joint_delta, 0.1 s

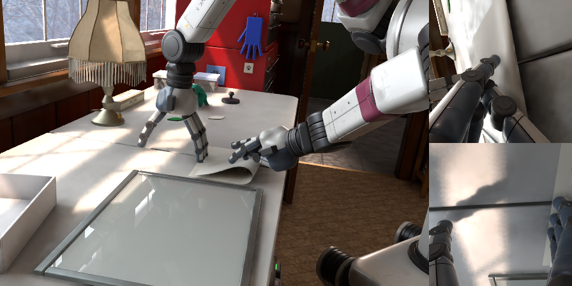R joints 146 -1 -35 106 -123 34 -26, 551 -439 759, 3 -3 -100, -71 71 -5, 126, tips 0 -75 145, 23 74 146, 0 73 146, -23 74 147. L joints 112 -14 57 98 4 30 -81, 427 -316 753, 16 -83 -54, -10 53 -84, 0, tips 0 -27 139, 23 -9 155, 0 -41 157, -23 -9 155. Torso joints 93. Camera 987 383 1080, -53 -79 -31, -84 53 9

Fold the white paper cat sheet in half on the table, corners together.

R502502505505506488493500t500500500i500498501m500500501r500499500 L500500500500499500500500t500489492i500500500m500523500r500500500
